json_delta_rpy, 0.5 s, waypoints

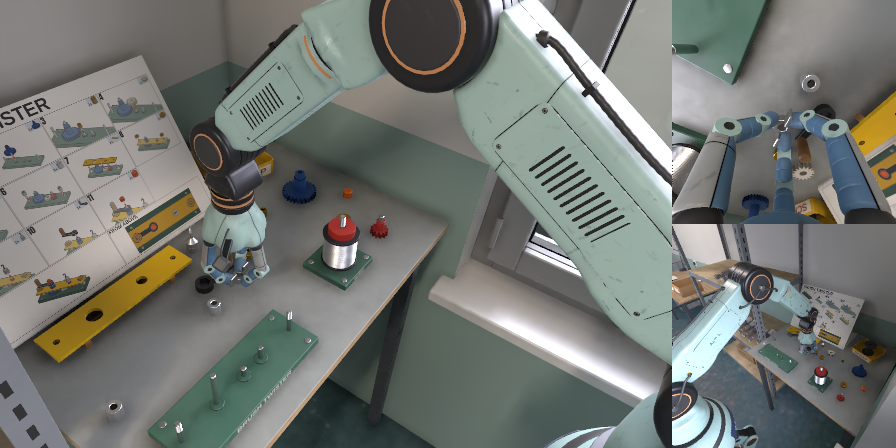R 540 140 43, 1 1 -100, 94 33 1, 15, tips 0 -16 146, 11 7 146, -16 9 146. Base. Camera 24 407 660, 56 -51 -66, -62 -78 7

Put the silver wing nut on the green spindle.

{"arm": {"position": {"x": -17.1, "y": -66.4, "z": 84.7}, "rotation": {"roll": 0.1, "pitch": -0.4, "yaw": 7.9}, "grip": 0.00, "thumb": {"thumb_x": 0.0, "thumb_y": 12.0, "thumb_z": -6.0}, "index": {"index_x": -14.0, "index_y": -7.0, "index_z": -8.0}, "middle": {"middle_x": 15.0, "middle_y": -11.0, "middle_z": -9.0}}}
